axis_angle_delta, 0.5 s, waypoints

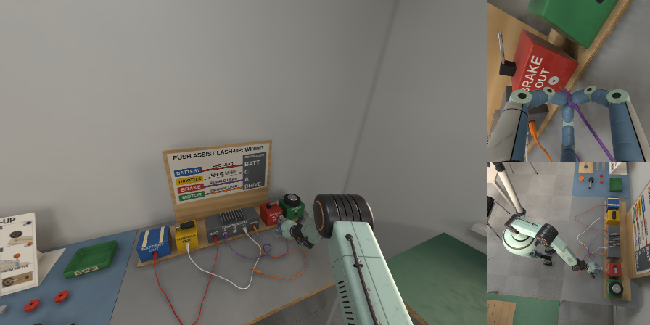R 655 -245 47, 83 0 -56, -56 0 -83, 10, tips 0 -11 131, 12 7 132, -12 6 132. Base. Head -19 23. Camera 61 179 739, 87 -30 -39, -33 -94 0

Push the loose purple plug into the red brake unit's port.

position: 0.1 0.0 -0.1; rotation: -0.23 -0.87 0.45 0.3; gripper: 0.0; thumb: 0.0 -0.1 0.1; index: -0.6 -0.1 -0.4; middle: 0.7 0.0 -0.4
base: 0.0 0.0 0.0
head: -0.1 -0.1
